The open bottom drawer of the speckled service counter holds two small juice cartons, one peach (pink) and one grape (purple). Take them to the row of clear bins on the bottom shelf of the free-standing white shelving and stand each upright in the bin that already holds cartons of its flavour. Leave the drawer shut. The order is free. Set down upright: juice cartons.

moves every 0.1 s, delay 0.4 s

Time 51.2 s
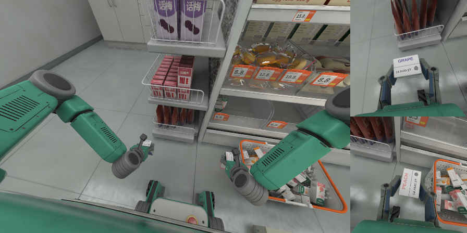C550 R571646307512571570599500483036e614544298 L466647325512571570599500483047e405556326 E510550

R531467538510501498500
R531467538510500498500
R530468538510500498500
R530470538509501498500
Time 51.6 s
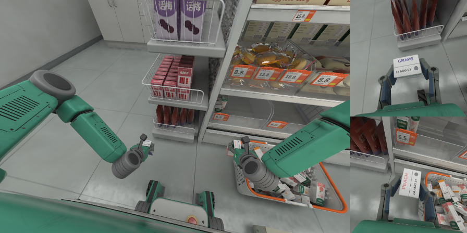C550 R583634323514561578598500483036e622529293 L466647325512571570599500483047e405556325 E510550

R527472537508501498500
R522478535506500499500e507490492
R516486533504500500500
R510493532
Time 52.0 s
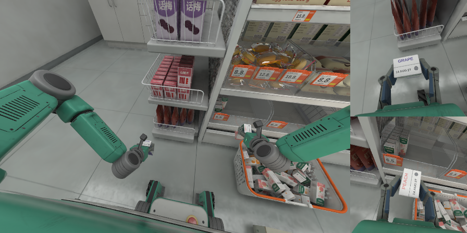C550 R595623338515550585598500482036e627521289 L466647325512571570599500483047e405556325 E510550

R506496532
R505498530
R505499529
R505500527
